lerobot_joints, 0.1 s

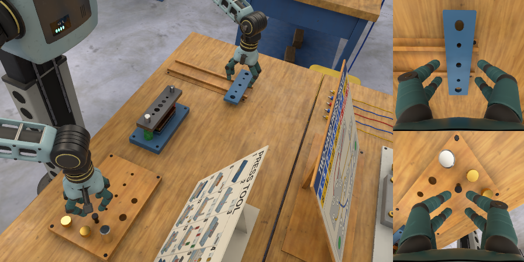R joints 106 75 -120 106 -90 74 -18, 436 -369 84, 0 0 -100, -67 -75 0, 25, tips 19 -20 131, 19 21 131, -19 20 131, -19 -21 131. L joints 89 39 -107 61 -82 74 21, 587 313 63, 0 0 -100, 100 1 0, 66, tips 19 41 131, 19 -41 131, -19 -41 131, -19 41 131. Torso joints 746. Camera 791 -629 803, -24 62 -74, 90 43 7
{"right_j1.pos": 106.2, "right_j2.pos": 74.7, "right_j3.pos": -120.5, "right_j4.pos": 106.4, "right_j5.pos": -90.2, "right_j6.pos": 74.4, "right_j7.pos": -17.6, "right_grip.pos": 22, "right_thumb_x.pos": 18.7, "right_thumb_y.pos": -20.2, "right_thumb_z.pos": 131.2, "right_index_x.pos": 18.6, "right_index_y.pos": 20.9, "right_index_z.pos": 130.7, "right_middle_x.pos": -18.6, "right_middle_y.pos": 20.0, "right_middle_z.pos": 130.7, "right_ring_x.pos": -18.6, "right_ring_y.pos": -20.9, "right_ring_z.pos": 130.8, "left_j1.pos": 89.5, "left_j2.pos": 39.4, "left_j3.pos": -107.4, "left_j4.pos": 61.0, "left_j5.pos": -81.8, "left_j6.pos": 74.2, "left_j7.pos": 21.0, "left_grip.pos": 59, "left_thumb_x.pos": 18.8, "left_thumb_y.pos": 41.4, "left_thumb_z.pos": 131.4, "left_index_x.pos": 18.6, "left_index_y.pos": -40.9, "left_index_z.pos": 130.9, "left_middle_x.pos": -18.6, "left_middle_y.pos": -40.9, "left_middle_z.pos": 130.9, "left_ring_x.pos": -18.6, "left_ring_y.pos": 40.9, "left_ring_z.pos": 130.9, "t1.pos": 745.5}

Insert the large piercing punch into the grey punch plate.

{"right_j1.pos": 105.4, "right_j2.pos": 74.3, "right_j3.pos": -120.8, "right_j4.pos": 106.0, "right_j5.pos": -90.4, "right_j6.pos": 73.4, "right_j7.pos": -17.6, "right_grip.pos": 22, "right_thumb_x.pos": 18.7, "right_thumb_y.pos": -20.9, "right_thumb_z.pos": 131.4, "right_index_x.pos": 18.6, "right_index_y.pos": 21.0, "right_index_z.pos": 130.7, "right_middle_x.pos": -18.6, "right_middle_y.pos": 20.1, "right_middle_z.pos": 131.0, "right_ring_x.pos": -18.6, "right_ring_y.pos": -20.3, "right_ring_z.pos": 131.0, "left_j1.pos": 89.4, "left_j2.pos": 39.4, "left_j3.pos": -107.4, "left_j4.pos": 61.0, "left_j5.pos": -81.8, "left_j6.pos": 74.2, "left_j7.pos": 20.9, "left_grip.pos": 59, "left_thumb_x.pos": 18.8, "left_thumb_y.pos": 41.3, "left_thumb_z.pos": 131.4, "left_index_x.pos": 18.6, "left_index_y.pos": -41.8, "left_index_z.pos": 130.9, "left_middle_x.pos": -18.6, "left_middle_y.pos": -41.8, "left_middle_z.pos": 130.9, "left_ring_x.pos": -18.6, "left_ring_y.pos": 40.8, "left_ring_z.pos": 130.9, "t1.pos": 745.5}
